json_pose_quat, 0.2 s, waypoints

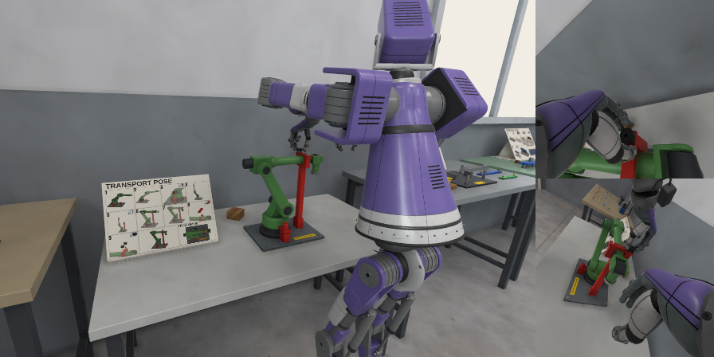R 453 -234 391, -2 -3 -100, 42 91 -3, 41, tips 15 19 124, 24 75 125, 6 75 126, -10 40 66. L 508 -5 393, 0 -1 -100, -89 -45 0, 33, tips 15 -23 124, 24 -70 125, 7 -71 125, -10 -40 66. Base. Camera -552 679 614, 86 -43 -29, -43 -90 4
{"right": {"position": [0.453, -0.234, 0.391], "rotation": [0.005, -0.216, -0.976, 0.016], "gripper": 0.041, "thumb": [0.015, 0.019, 0.124], "index": [0.024, 0.075, 0.125], "middle": [0.006, 0.075, 0.126], "ring": [-0.010, 0.040, 0.066]}, "left": {"position": [0.508, -0.005, 0.393], "rotation": [0.004, 0.852, -0.523, 0.003], "gripper": 0.033, "thumb": [0.015, -0.023, 0.124], "index": [0.024, -0.070, 0.125], "middle": [0.007, -0.071, 0.125], "ring": [-0.010, -0.040, 0.066]}, "base": [0.000, 0.000, 0.000]}

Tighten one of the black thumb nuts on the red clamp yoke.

{"right": {"position": [0.453, -0.234, 0.392], "rotation": [0.005, -0.215, -0.977, 0.013], "ring": [-0.010, 0.041, 0.065]}, "left": {"position": [0.507, -0.005, 0.392], "rotation": [0.001, 0.952, -0.305, 0.000], "ring": [-0.010, -0.040, 0.065]}, "base": [-0.001, 0.000, 0.000]}
